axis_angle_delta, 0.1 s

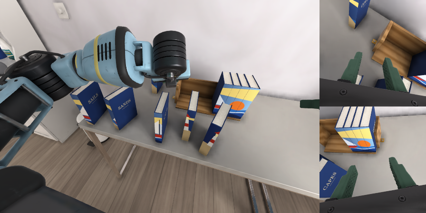R 544 -293 264, 73 21 -65, 28 -96 0, 60. L 616 106 227, 72 12 -68, 28 -95 12, 40. Base. Head 17 42. Camera 212 24 459, 71 22 -67, 30 -96 0

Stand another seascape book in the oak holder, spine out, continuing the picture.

right position: -0.6 3.5 -0.4; rotation: -0.09 0.30 -0.95 1.6
left position: -1.1 2.9 -0.2; rotation: 0.43 0.13 -0.89 1.1; gripper: 4.3
base: 0.0 0.0 0.0
